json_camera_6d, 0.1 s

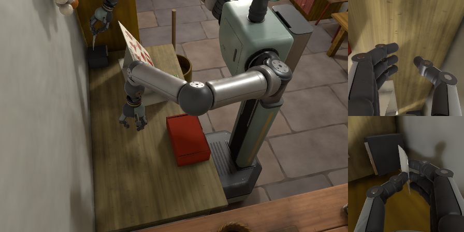R -432 -473 1502, -53 60 60, -82 -19 -54, 0, tips 0 -4 143, 23 13 146, 0 10 146, -23 13 146. L -182 39 1191, -15 63 76, -96 10 -27, 27, tips 0 23 145, 23 -22 146, 0 -22 146, -23 -22 147. Base. Camera 1961, 1 -61 -79
{"right": {"position": [-0.432, -0.473, 1.502], "rotation": [0.215, 0.775, -0.594, -0.821, -0.186, -0.540], "gripper": 0.000, "thumb": [0.000, -0.004, 0.143], "index": [0.023, 0.013, 0.146], "middle": [0.000, 0.010, 0.146], "ring": [-0.023, 0.013, 0.146]}, "left": {"position": [-0.182, 0.039, 1.191], "rotation": [0.245, 0.771, -0.588, -0.958, 0.100, -0.269], "gripper": 0.027, "thumb": [0.000, 0.023, 0.145], "index": [0.023, -0.022, 0.146], "middle": [0.000, -0.022, 0.146], "ring": [-0.023, -0.022, 0.147]}, "base": [0.000, 0.000, 0.000]}

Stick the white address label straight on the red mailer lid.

{"right": {"position": [-0.432, -0.473, 1.503], "rotation": [0.215, 0.775, -0.594, -0.820, -0.187, -0.540], "gripper": 0.000, "thumb": [0.000, 0.002, 0.140], "index": [0.023, 0.013, 0.146], "middle": [0.000, 0.000, 0.142], "ring": [-0.023, 0.013, 0.146]}, "left": {"position": [-0.183, 0.039, 1.191], "rotation": [0.245, 0.771, -0.588, -0.958, 0.100, -0.268], "gripper": 0.027, "thumb": [0.000, 0.023, 0.145], "index": [0.023, -0.022, 0.147], "middle": [0.000, -0.021, 0.146], "ring": [-0.023, -0.021, 0.147]}, "base": [0.000, 0.000, 0.000]}
